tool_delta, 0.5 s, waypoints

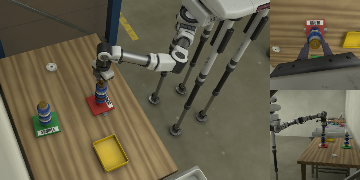R 7 1258 934, 0 100 0, 64 0 -76, 41. Camera 1457, 11 81 58, 99 -14 0

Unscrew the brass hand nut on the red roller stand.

R500500500500500528486
